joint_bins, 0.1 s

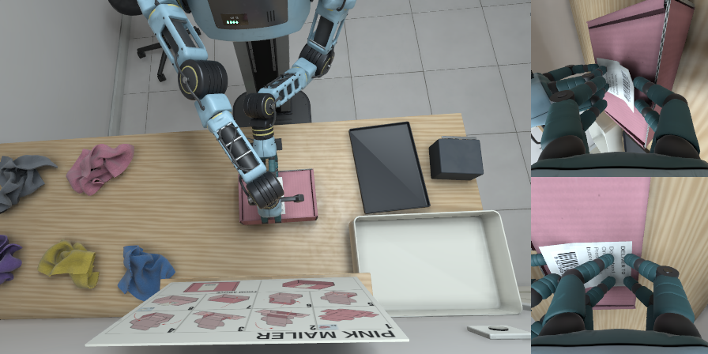R joints 76 -21 -53 12 45 -84 30, 584 23 890, 2 0 -100, 100 2 2, 12, tips 19 -15 131, 19 14 131, -19 14 131, -19 -14 131. L joints 5 -7 -39 110 -32 -80 31, 499 19 907, 74 4 -67, -67 5 -74, 35, tips 19 26 131, 19 -26 131, -19 -26 131, -19 31 132. Torso joints 712. Base. Camera 745 79 1793, -27 -8 -96, 3 100 -9

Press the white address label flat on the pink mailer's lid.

128 128 128 128 128 128 128 39 128 128 128 128 128 128 128 128 128 128 128 128 127 128 127 132 127 125 127 80 128 128 128 128 128 128 128 128 128 128 126 128 128 128 128 128
